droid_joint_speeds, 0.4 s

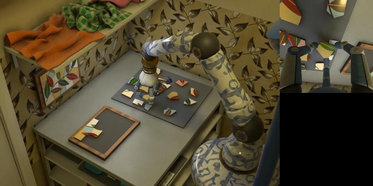R joints 2 32 -12 96 9 53 -91, 537 -98 56, 1 1 -100, 30 95 2, 52, tips 0 -34 146, 30 17 146, -30 17 147. Torso joints 441. Base. Camera -162 1028 1206, 42 -63 -65, -84 -55 -1

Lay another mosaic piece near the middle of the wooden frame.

[-0.51, 0.12, -0.20, -0.28, 0.31, 0.15, 1.37, 0.74, 0.000, 0.000, 0.000, 0.000, 0.000, 0.000, 0.000, 0.000, 0.000, 0.001, 0.000, 0.000, 0.000]
